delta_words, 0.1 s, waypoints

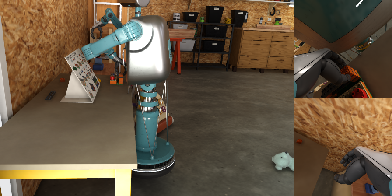R -407 187 2138, 0 100 0, -97 0 24, 40, tips 15 19 124, 21 74 125, 4 74 125. L -175 423 1866, 2 100 2, -99 2 -11, 26, tips 14 -25 124, 21 -66 125, 4 -67 125. Base. Camera 1223, 1 31 95, 100 -5 0

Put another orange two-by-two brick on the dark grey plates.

R left 1 away 1 ccw 1 open 1t500499500i501500500m500500500 L left 1 down 1 near 1 tipaway 0 open 7t500504500i500496500m500496500 B500500500
